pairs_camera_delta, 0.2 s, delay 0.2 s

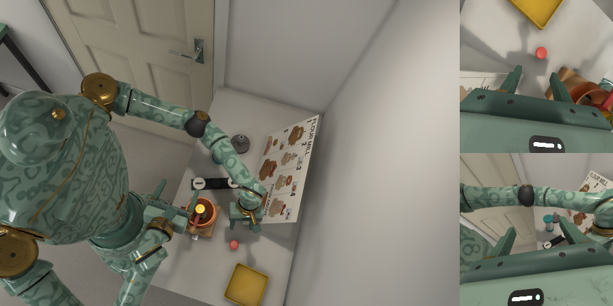R -142 103 901, 25 -67 70, 95 31 -3, 88. L 41 262 1133, -13 67 73, -99 -4 -14, 58. Base. Camera 1260, 6 -41 -91

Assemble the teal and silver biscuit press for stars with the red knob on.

R: position x=+0 y=+0 z=+0 | L: position x=-19 y=+63 z=+35 rotation rx=-5.6 ry=+9.1 rz=+9.5
